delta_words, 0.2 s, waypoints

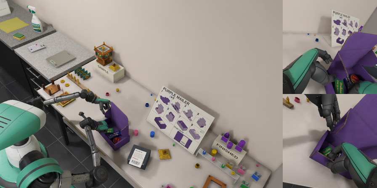R -200 1365 981, 0 100 1, 78 -1 62, 0, tips 16 40 123, 24 51 125, 8 52 124, -10 42 56, -22 41 51. L -154 1301 1095, 45 61 -65, -82 -1 -58, 41, tips 14 -20 124, 24 -75 125, 6 -76 124, -10 -40 64, -21 -39 58. Base. Camera 2267, 4 71 71, 100 -5 0

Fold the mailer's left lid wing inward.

R left 1 down 5 away 1 tipaway 0t505533482i496483492m496486492r500500500l501499501 L right 9 up 1 near 6 tipaway 0 close 34t503476494i499512498m500512497r500500497l501499498 B500500500
